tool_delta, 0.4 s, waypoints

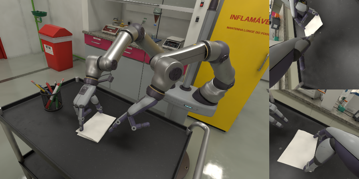R -143 469 496, 22 97 -10, -51 3 -86, 73, tips 16 -14 135, 28 115 137, 5 36 99, -11 31 88. L 77 415 390, 24 90 -36, 95 -30 -10, 34, tips 61 -114 82, 34 -160 104, 5 -170 110, -10 -25 88. Camera 1340, 6 51 86, 99 -11 0

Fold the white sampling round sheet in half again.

R500500498500500500499t501501500i500500500m500500500r500500500 L500504498500500500499t501500499i500500500m500500500r500500500
